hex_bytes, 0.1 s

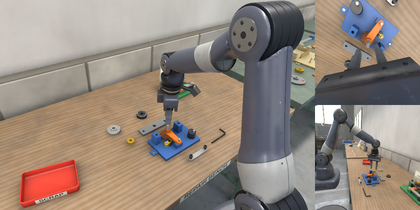R 68 534 646, 0 100 1, 0 1 -100, 37. Base. Camera 641, 3 59 80, 100 -5 0

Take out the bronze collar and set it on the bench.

8098048807F6801810A95800800800
